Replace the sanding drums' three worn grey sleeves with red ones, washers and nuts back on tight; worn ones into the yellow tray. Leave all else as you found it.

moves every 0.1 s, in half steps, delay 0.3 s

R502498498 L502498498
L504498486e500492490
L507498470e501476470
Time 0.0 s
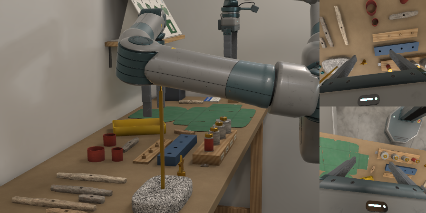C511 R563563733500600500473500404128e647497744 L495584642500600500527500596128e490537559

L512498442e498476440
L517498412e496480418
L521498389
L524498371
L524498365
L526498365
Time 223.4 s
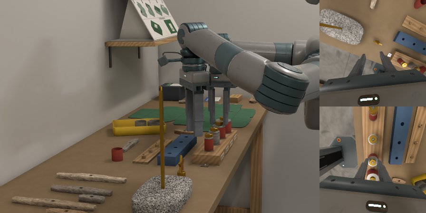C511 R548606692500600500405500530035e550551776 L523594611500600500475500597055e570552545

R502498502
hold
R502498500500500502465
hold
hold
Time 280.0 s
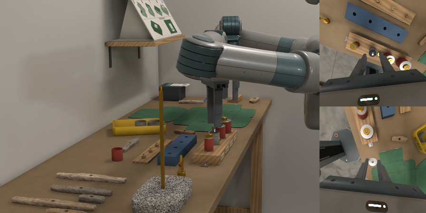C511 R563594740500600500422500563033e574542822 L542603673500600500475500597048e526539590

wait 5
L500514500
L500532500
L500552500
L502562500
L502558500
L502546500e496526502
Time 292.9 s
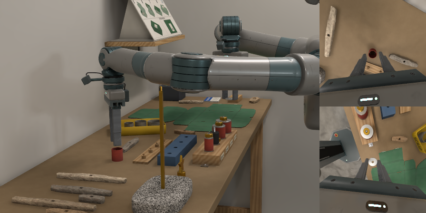C511 R563594740500600500422500563033e574542822 L463613659500600500475500597048e521549597

L506524500
L506540500
L506548500
L504544500
L504536502
L502522502
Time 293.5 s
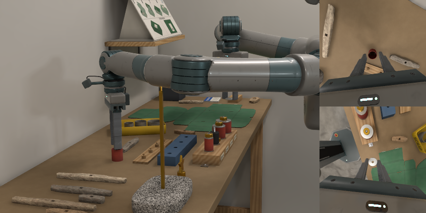C511 R563594740500600500422500563033e574542822 L464616659500600500475500597048e521550597

hold
hold
L504500500500500500497
L504498500500500500496
hold
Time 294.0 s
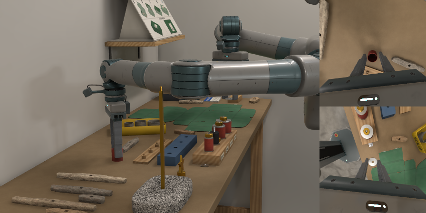C511 R563594740500600500422500563033e574542822 L464623659500600500475500597048e521553597

L502496500500500500497
hold
L502496500500500500497
hold
L502498502500500500497
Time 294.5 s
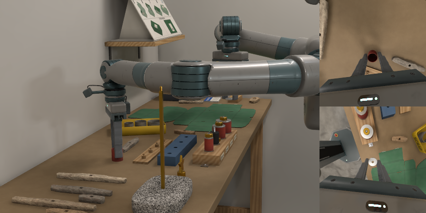C511 R563594740500600500422500563033e574542822 L464623659500600500475500597041e521553596

hold
L502498502500500500497
hold
hold
hold
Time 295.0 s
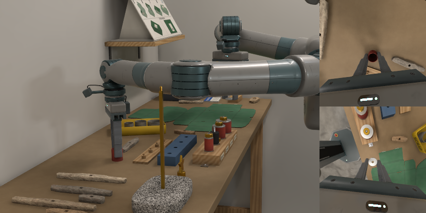C511 R563594740500600500422500563033e574542822 L464623659500600500475500597035e521553596

hold
L502480500
L502456500
L502420500e500460508
L506392500e502446508
L520372505
L540370507
L572390514
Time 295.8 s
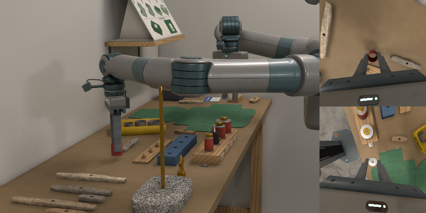C511 R563594740500600500422500563033e574542822 L464616659500600500475500597035e521551597

L602416517
L627448522
L641470522
L649486524e521488465
L651492524e519488471
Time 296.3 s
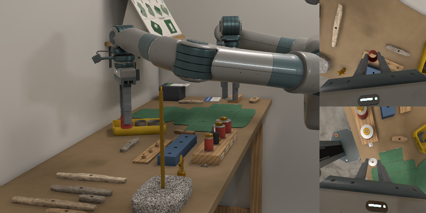C511 R563594740500600500422500563033e574542822 L477594662500600500475500597035e525540592

L653494526e517484476
L653496526
L653496526
L651496526
L651496526
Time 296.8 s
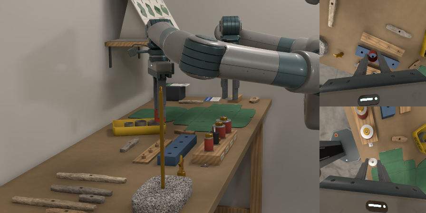C511 R563594740500600500422500563033e574542822 L501593666499600500475500597035e528538587

L647496524e498476516
L635504524
L617516519
L584534514
L552548510
